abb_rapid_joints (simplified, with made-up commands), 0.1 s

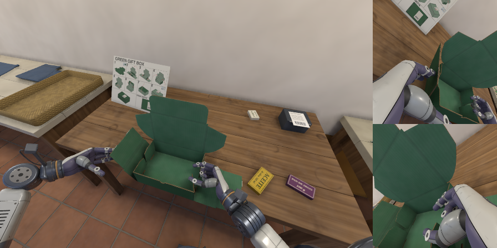R joints -31 22 -18 130 7 -14 87, 386 -71 83, 42 89 -20, 90 -43 -3, 25, tips 15 19 124, 14 75 125, 7 44 74, -10 40 66, -21 39 59. L joints -6 40 10 108 104 -68 31, 437 231 141, -21 -96 -20, -95 15 28, 96, tips 15 12 123, 21 -102 125, 4 -106 125, -13 -107 122, -28 -103 103. Torso joints 668. Base. Head -7 45. Camera 128 -9 603, 71 -9 -70, -12 -99 0
T_ROB_R: MoveAbsJ [-30.6,22.4,-18.0,130.3,7.0,-14.0,86.5], v10, fine, tool0;
T_ROB_R: g_MoveTo 25.5;
T_ROB_R: Set_thumb [15.1,18.6,124.2];
T_ROB_R: Set_index [14.4,74.5,125.4];
T_ROB_R: Set_middle [6.5,43.6,74.0];
T_ROB_R: Set_ring [-9.7,39.8,65.7];
T_ROB_R: Set_little [-21.5,39.2,59.1];
T_ROB_L: MoveAbsJ [-5.8,40.0,10.0,108.1,104.1,-68.3,31.2], v10, fine, tool0;
T_ROB_L: g_MoveTo 96.0;
T_ROB_L: Set_thumb [15.4,12.4,122.9];
T_ROB_L: Set_index [21.0,-101.8,125.4];
T_ROB_L: Set_middle [4.4,-106.0,125.5];
T_ROB_L: Set_ring [-12.7,-107.1,121.7];
T_ROB_L: Set_little [-27.9,-103.5,102.7];
Set_torso [668.5];
Set_base [0.0,0.0,0.0];
Set_head [-7.1,44.7];

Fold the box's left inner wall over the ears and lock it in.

T_ROB_R: MoveAbsJ [-30.3,23.1,-18.2,128.5,7.7,-13.3,86.9], v150, fine, tool0;
T_ROB_R: g_MoveTo 35.6;
T_ROB_R: Set_thumb [1.4,12.4,122.9];
T_ROB_R: Set_index [10.3,81.5,125.4];
T_ROB_R: Set_middle [5.9,44.3,74.2];
T_ROB_R: Set_ring [-9.7,39.9,65.8];
T_ROB_R: Set_little [-21.2,39.3,59.1];
T_ROB_L: MoveAbsJ [-2.9,39.3,8.3,107.2,104.8,-71.0,22.7], v150, fine, tool0;
T_ROB_L: Set_thumb [15.3,11.8,123.3];
T_ROB_L: Set_index [21.3,-105.8,123.8];
T_ROB_L: Set_middle [4.5,-106.2,125.5];
T_ROB_L: Set_ring [-12.8,-106.6,121.8];
T_ROB_L: Set_little [-28.0,-104.6,102.0];
Set_torso [667.6];
